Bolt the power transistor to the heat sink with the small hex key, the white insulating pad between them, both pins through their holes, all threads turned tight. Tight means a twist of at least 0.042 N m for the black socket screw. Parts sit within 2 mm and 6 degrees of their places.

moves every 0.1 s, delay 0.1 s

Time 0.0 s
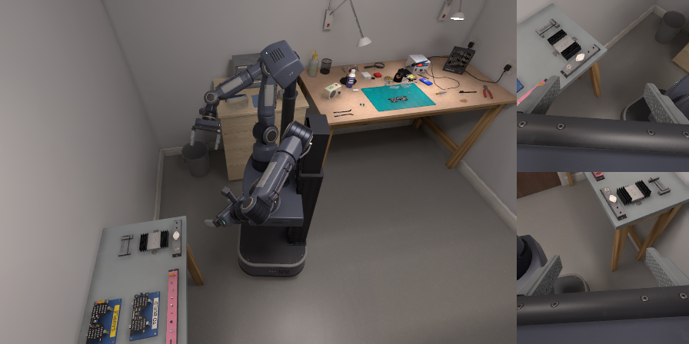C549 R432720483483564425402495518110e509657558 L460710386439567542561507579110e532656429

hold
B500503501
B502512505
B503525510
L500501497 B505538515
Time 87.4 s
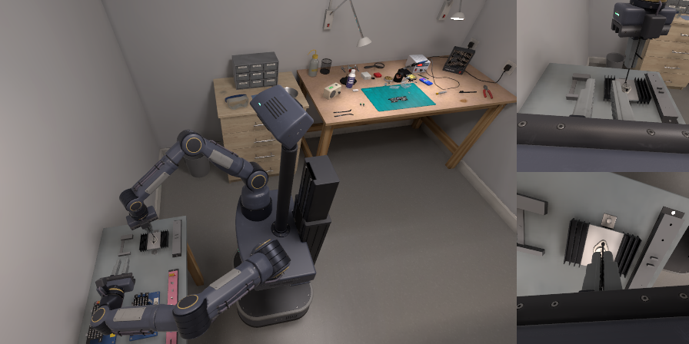C549 R376765397500600500573500568002e431678447 L366750357483525595598500518020e450709298

R500499500500438500500
R501499501500439500500
R501500500500442500500
R501502500500461500500
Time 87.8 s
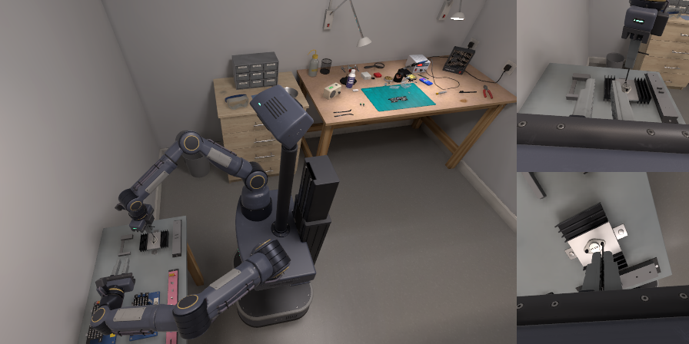C549 R376765397500600500496500600002e428682452 L366750357483525595598500518020e450709298

R501503500500484500500
R501503501
R501502501
hold
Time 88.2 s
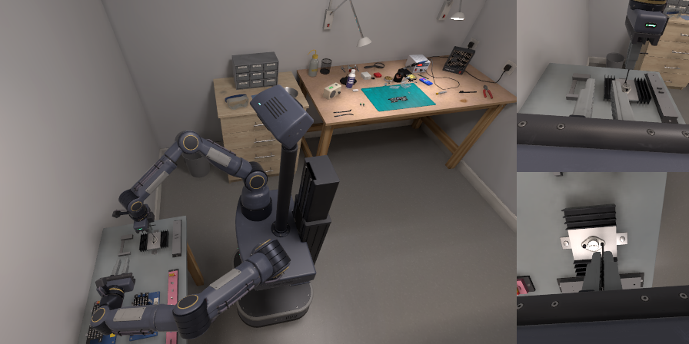C549 R376766397500600500482500598002e427683452 L366750357483525595598500518020e450709298

hold
R501500500
R501498500
R501499500
R501501501
R501502501
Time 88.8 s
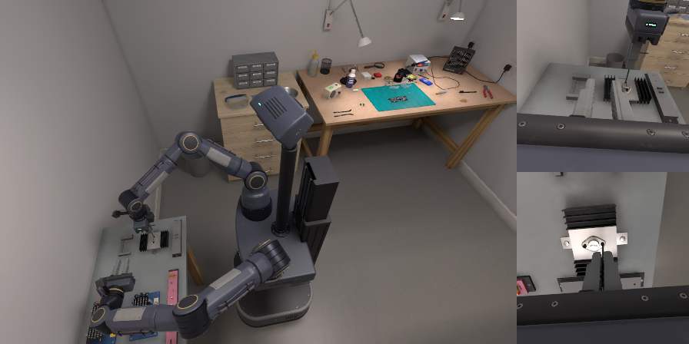C549 R376766397500600500482500598002e427683452 L366750357483525595598500518020e450709298

R501502501
hold
hold
hold
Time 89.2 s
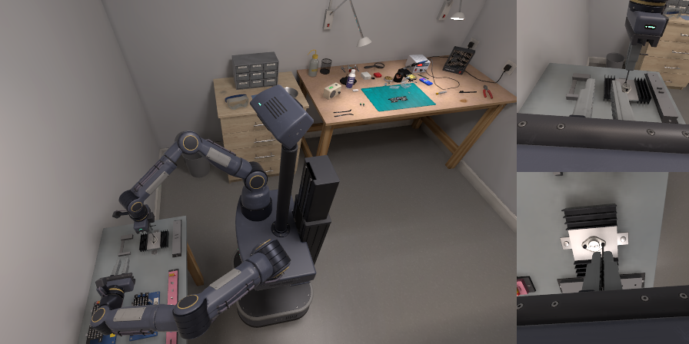C549 R376766397500600500482500598002e427683452 L366750357483525595598500518020e450709298

R501500501500525500500
R501500501500550500500
R501500501500563500500
R501500501500562500500
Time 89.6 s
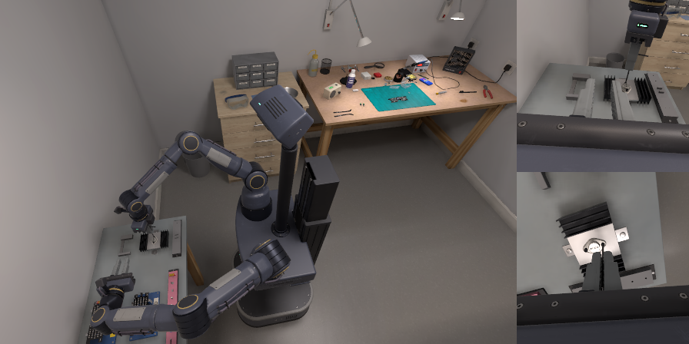C549 R376766397500600500516500599002e428681450 L366750357483525595598500518020e450709298

R501500501500565500500e509491484
R502500501500562500500
R501500501500552500500
R501500501500541500500
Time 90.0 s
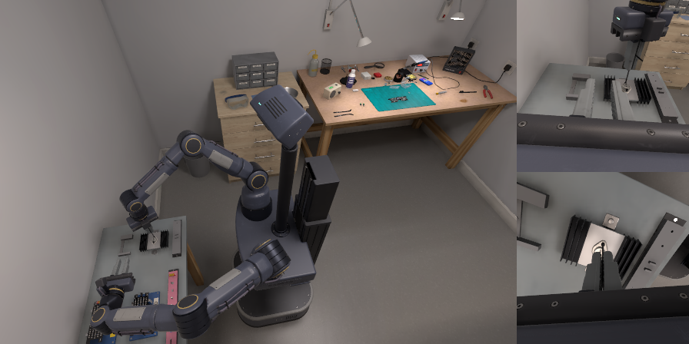C549 R377766397500600500591500542002e432677444 L366750357483525595598500518020e450709298

R501500500500536500500
R501500500500535500500
R501500500500535500500
R501500500500535500500
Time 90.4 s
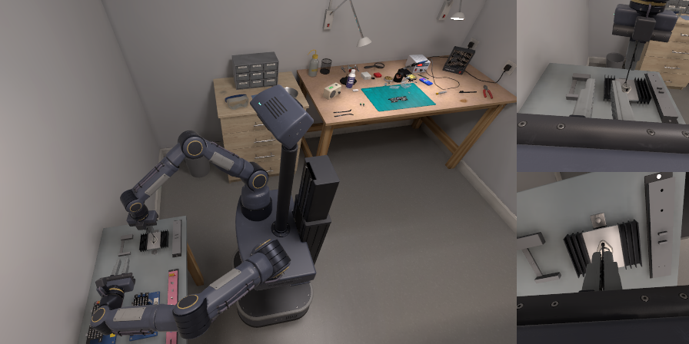C549 R377766397500600500600500492002e434676441 L366750357483525595598500518020e450709298

R501500500500534500500
R501500500500535500500
R501500500499534500500
R501500500499534501500
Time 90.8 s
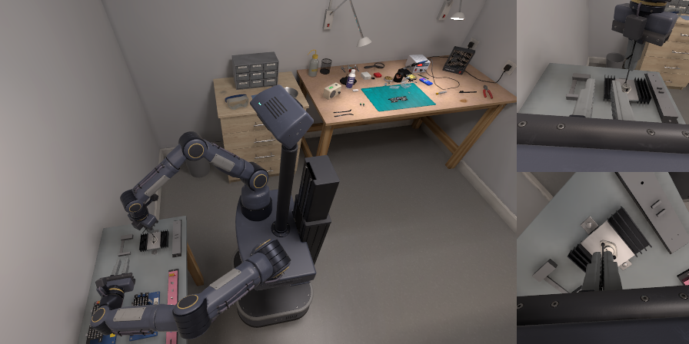C549 R377766397500600500584500446002e436675437 L366750357483525595598500518020e450709298

R501500500500534501500
R500500500500535500500
R500500500499535500500
R500500501499534500500
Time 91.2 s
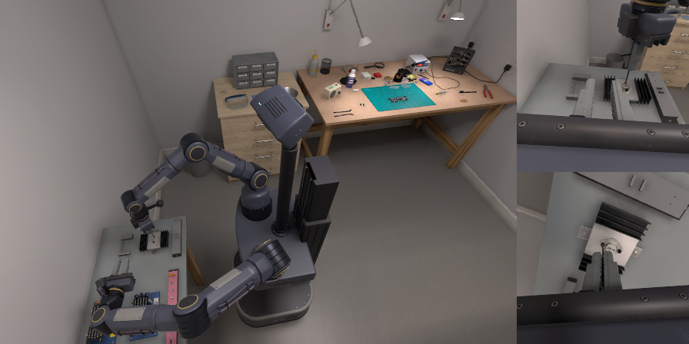C549 R377766397500600500549500413002e437674434 L366750357483525595598500518020e450709298

R501500500500534501500
R501500500500533500500
R501499501499491500500
hold
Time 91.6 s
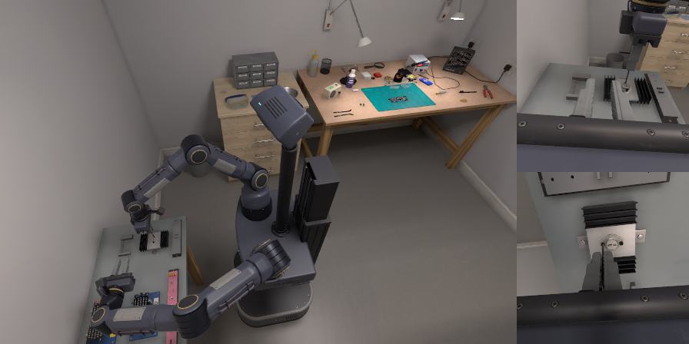C549 R377766397500600500508500400002e439673432 L366750357483525595598500518020e450709298

hold
hold
hold
R501500500501506500500
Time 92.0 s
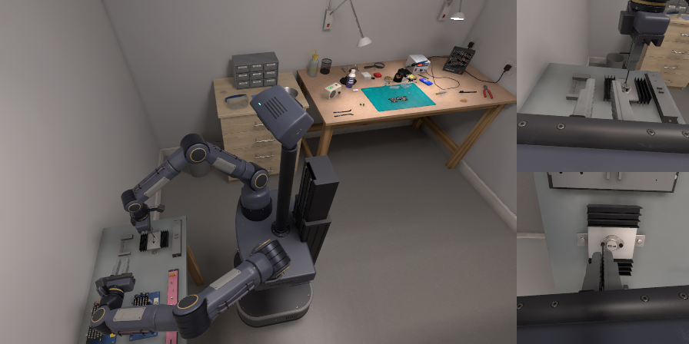C549 R377766397500600499529499404002e438674433 L366750357483525595598500518020e450709298

R500500500501513500500
R500500500501516500500
R500500500500515500500
R501500501500513501500
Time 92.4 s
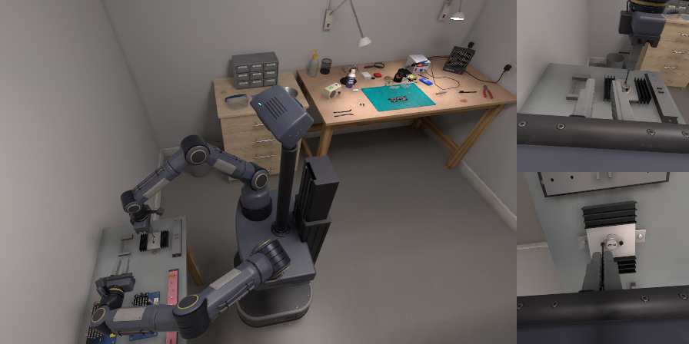C549 R377766397501600501510500401002e439674431 L366750357483525595598500518020e450709298

R501500501500511501500
R501500501500507500500
hold
hold
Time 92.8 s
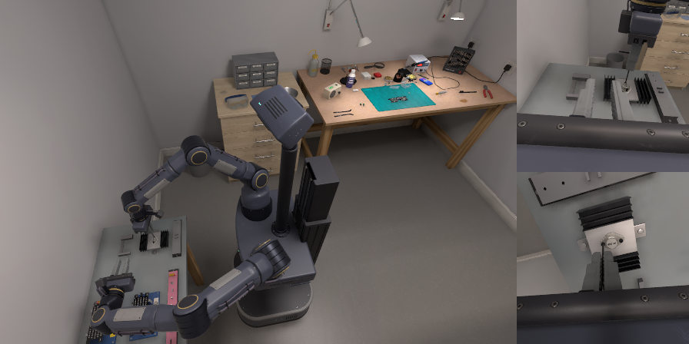C549 R377766397500600501500501400002e439674430 L366750357483525595598500518020e450709298

R501499501499493500500
R501497501499486500500
R500493501500488500500
R501490500500491500500
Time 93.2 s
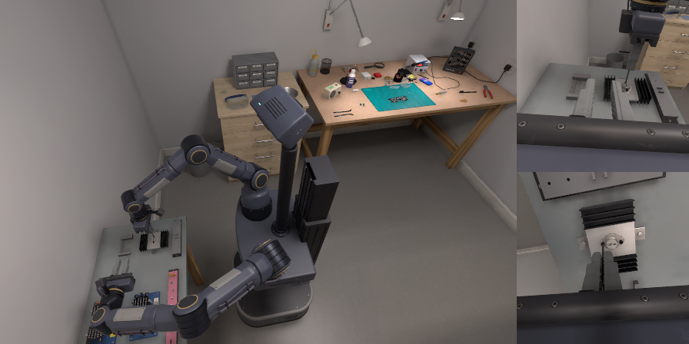C549 R377765397500600500513500401002e439673432 L366750357483525595598500518020e450709298

R502490498500478500500
R502493497500460500500
R501494497500450500500
R501495497500448500500
